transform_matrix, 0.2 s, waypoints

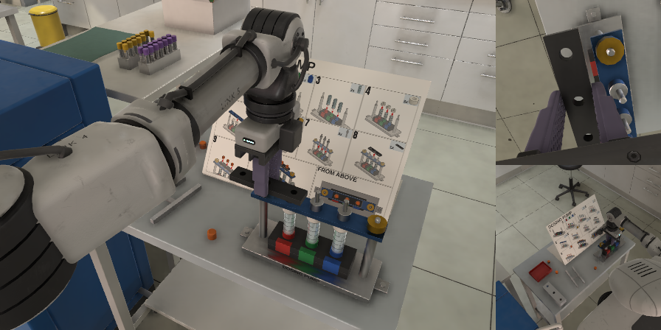R 587 -382 187, -1 0 -100, 100 1 -1, 27. Base. Camera 167 -597 579, 68 41 -61, 50 -86 -1
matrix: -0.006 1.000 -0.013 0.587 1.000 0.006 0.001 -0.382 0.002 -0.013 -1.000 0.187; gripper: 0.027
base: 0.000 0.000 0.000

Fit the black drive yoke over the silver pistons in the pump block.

matrix: -0.023 1.000 -0.013 0.596 1.000 0.023 0.001 -0.428 0.002 -0.013 -1.000 0.198; gripper: 0.019
